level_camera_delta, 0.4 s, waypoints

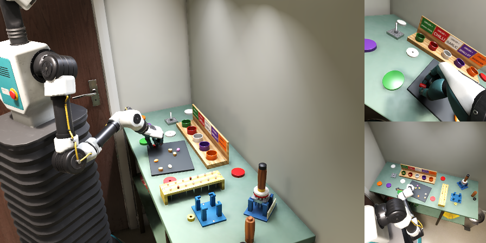R -181 847 1429, -9 98 19, 91 0 42, 2, tips 15 34 125, 16 60 126, 7 43 74, -10 40 66, -21 39 60. Base. Camera 873, -3 46 89, 100 6 0

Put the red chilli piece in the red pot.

R500497500500501500498t501512496i502490496m500500496r500500496l501500497 B500500500
